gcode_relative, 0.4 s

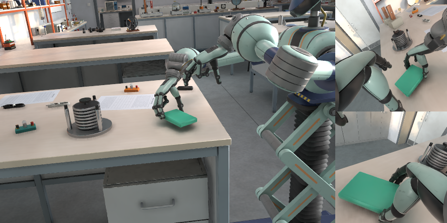R 588 18 40, -17 32 -93, 87 49 1, 73, tips 15 2 125, 23 90 125, 6 91 125, -10 43 56. L 479 92 173, 12 -12 -99, -99 -10 -10, 96, tips 15 12 123, 23 -103 125, 6 -106 125, -10 -40 66. Camera 670 1120 468, -6 -93 -36, -99 9 -7

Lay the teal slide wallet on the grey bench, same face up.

T1 G91 G1 X-0.4 Y-0.3 Z-4.5 A0.0 B0.0 C0.0 S58.7
T2 G91 G1 X-0.1 Y0.5 Z0.6 A0.1 B0.0 C-0.1 S95.5
